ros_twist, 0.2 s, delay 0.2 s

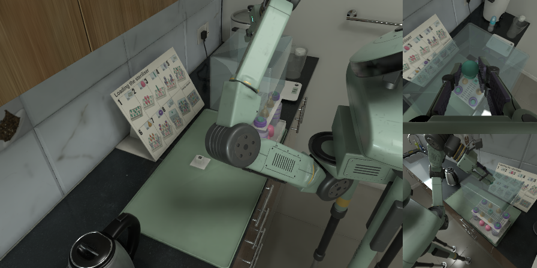R 477 -251 1320, 29 -64 -71, -91 -41 0, 32. Base. Camera 407 678 1701, 20 -75 -64, -97 -24 -2

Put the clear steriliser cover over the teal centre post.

twist: {linear: {x: -0.022, y: -0.026, z: -0.008}, angular: {x: 0.00, y: 0.00, z: 0.00}}
gripper: {position: 0.020}
cmd_vel: {linear: {x: 0.000, y: 0.000}, angular: {z: 0.00}}
